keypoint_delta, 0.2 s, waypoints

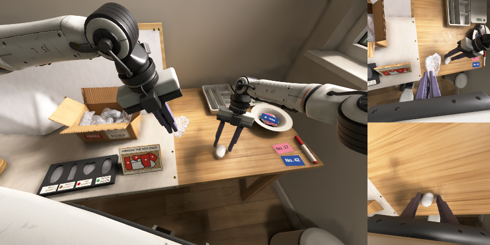R 168 502 319, -19 92 -35, 96 10 -28, 52. L -35 310 260, 27 96 9, 95 -28 17, 5. Base. Head 15 48. Camera 528, 0 74 67, 100 0 0

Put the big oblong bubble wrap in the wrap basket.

R504482506 L440483500480506508490501506 B500500500
